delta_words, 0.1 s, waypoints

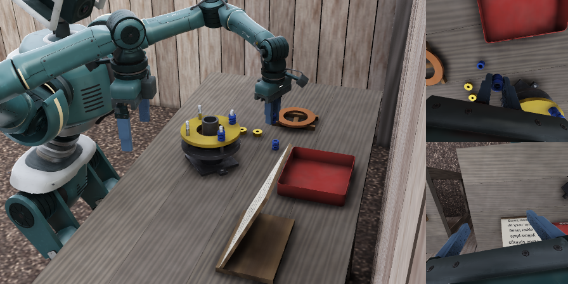R -169 549 980, -1 100 0, 18 1 98, 110. L 148 764 1413, 0 100 0, -66 0 -75, 20. Base. Camera 898, -1 51 86, 100 3 0

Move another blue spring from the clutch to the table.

R near 1 tipaway 1 L left 4 down 58 near 2 tipaway 0 close 20 B500500500
